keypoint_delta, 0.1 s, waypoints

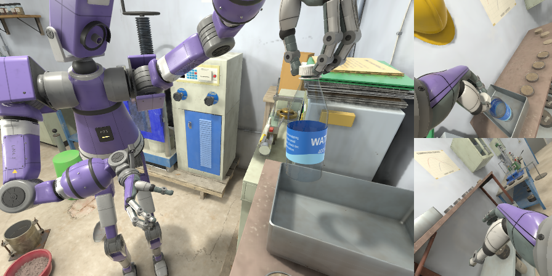R -131 437 397, 94 23 -27, -28 0 -96, 89, tips 15 -5 125, 21 99 126, 4 99 125, -12 99 122. L 147 54 307, 11 98 -14, -54 18 82, 21, tips 16 -28 124, 21 -63 125, 4 -65 125, -13 -60 121. Camera 442, 0 49 87, 100 1 0

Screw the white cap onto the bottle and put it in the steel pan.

R500500500498500496501500504t500500500i500500500m500500500r500500500 L510505494511498488497502512t500483495i499509497m501509497
